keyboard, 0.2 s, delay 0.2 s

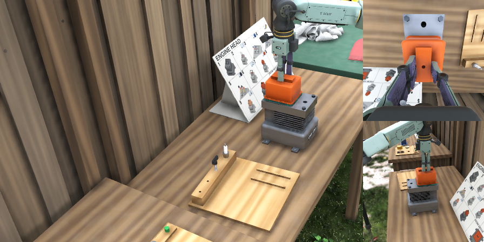R 269 828 1465, 0 100 0, -56 0 -83, 30. Base. Camera 1088, -6 56 83, 99 11 0

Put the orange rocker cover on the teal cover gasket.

> f1 x30
